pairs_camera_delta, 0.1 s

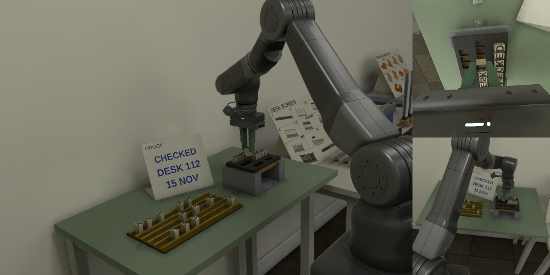R 141 32 1426, 6 95 30, -74 -15 66, 19. Base. Camera 609, -6 -95 -30

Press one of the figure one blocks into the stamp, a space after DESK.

position x=+2 y=+10 z=+6 rotation rx=+0.3 ry=+0.0 rz=-0.1 grip=-19 | base forward=+0 left=+0 turn_left=+0.0
